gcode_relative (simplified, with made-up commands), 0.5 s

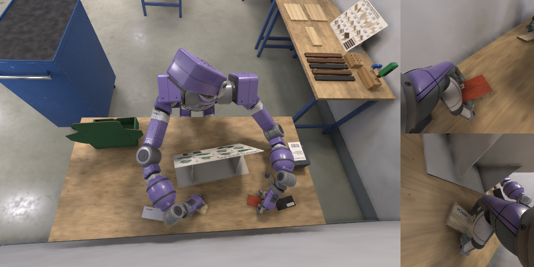R 594 -93 2, 28 30 -91, -71 70 1, 35, tips 16 14 109, 14 85 112, 6 43 74, -10 40 66. L 610 236 1, -8 -25 -97, -93 37 -1, 35, tips 16 -14 109, 15 -84 112, 6 -44 74, -10 -40 66. Base. Camera 665 -170 1039, -43 13 -89, 13 99 8

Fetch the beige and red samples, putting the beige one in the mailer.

T1 G91 G1 X0.0 Y0.0 Z0.0 A0.0 B0.0 C0.0 S17.6
T1 M100 (thumb) -0.5 10.0 -0.1
T1 M100 (index) 1.4 -10.6 -0.3
T1 M100 (middle) 0.0 0.0 -3.1
T1 M100 (ring) 0.0 0.0 -3.0
T2 G91 G1 X0.0 Y0.0 Z0.0 A0.0 B0.0 C0.0 S16.5
T2 M100 (thumb) 0.6 -8.1 -0.8
T2 M100 (index) 1.1 9.9 -1.0
T2 M100 (middle) 0.0 0.0 -2.7
T2 M100 (ring) 0.0 0.0 -2.5
